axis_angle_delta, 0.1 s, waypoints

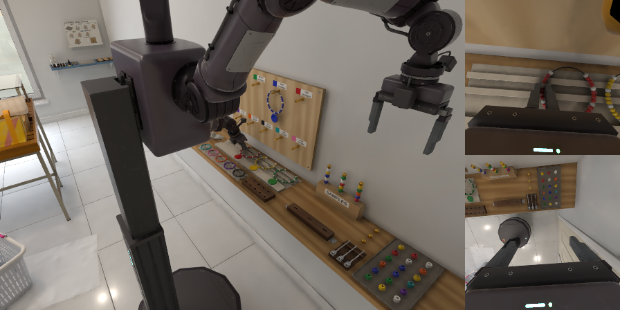R 370 -506 522, 0 0 -100, 0 -100 0, 110. L 608 371 23, 50 0 -86, 0 -100 0, 10. Base. Camera -214 -731 793, 48 71 -51, 82 -57 -2

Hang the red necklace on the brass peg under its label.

right position: 0.1 0.0 0.0; rotation: -0.64 -0.77 0.04 0.1
left position: -0.1 0.1 0.0; rotation: -0.23 -0.20 0.95 0.5; gripper: 0.0
base: 0.0 0.0 0.0
